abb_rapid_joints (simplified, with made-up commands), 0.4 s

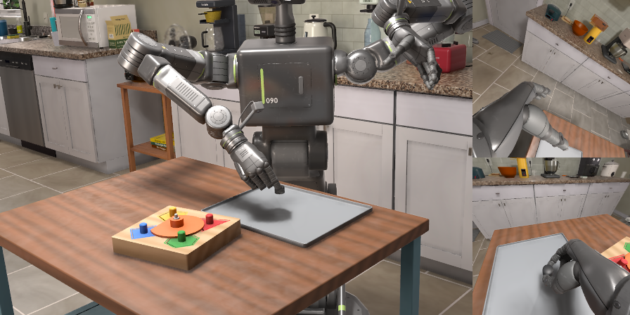R joints 117 29 -131 108 -127 13 -76, 485 10 74, -18 53 -83, 94 33 0, 10, tips 15 29 124, 16 63 126, 7 45 62, -10 42 56, -22 42 51. L joints 19 116 21 139 84 -80 166, 394 333 340, 79 -30 -53, -11 -93 36, 96, tips 15 12 123, 21 -106 124, 4 -106 125, -13 -107 122, -28 -104 102. Torso joints 239. Base. Camera 1944 170 595, -94 -17 -29, -16 99 -6
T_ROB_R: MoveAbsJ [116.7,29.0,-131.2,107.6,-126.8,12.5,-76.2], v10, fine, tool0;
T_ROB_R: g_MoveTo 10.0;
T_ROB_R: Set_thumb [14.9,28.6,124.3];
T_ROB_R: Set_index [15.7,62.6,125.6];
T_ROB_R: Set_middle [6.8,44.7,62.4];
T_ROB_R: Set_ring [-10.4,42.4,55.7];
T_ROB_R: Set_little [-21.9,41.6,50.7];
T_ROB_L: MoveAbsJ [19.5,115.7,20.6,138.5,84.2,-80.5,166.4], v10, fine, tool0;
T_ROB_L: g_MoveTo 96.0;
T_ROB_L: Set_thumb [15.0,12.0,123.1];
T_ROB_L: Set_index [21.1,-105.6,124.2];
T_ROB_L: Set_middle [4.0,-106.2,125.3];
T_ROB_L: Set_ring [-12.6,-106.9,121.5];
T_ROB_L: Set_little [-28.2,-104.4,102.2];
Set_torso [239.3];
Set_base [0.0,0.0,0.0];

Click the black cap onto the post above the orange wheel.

T_ROB_R: MoveAbsJ [114.7,37.1,-126.9,107.3,-130.3,24.3,-68.3], v200, fine, tool0;
T_ROB_R: g_MoveTo 0.0;
T_ROB_R: Set_thumb [16.4,47.2,118.6];
T_ROB_R: Set_index [18.4,44.4,119.4];
T_ROB_R: Set_middle [6.8,44.8,62.4];
T_ROB_R: Set_ring [-10.7,42.7,55.5];
T_ROB_R: Set_little [-21.5,41.6,50.5];
T_ROB_L: MoveAbsJ [19.4,115.7,20.6,138.5,84.1,-80.4,166.5], v10, fine, tool0;
Set_base [-0.1,0.2,0.0];
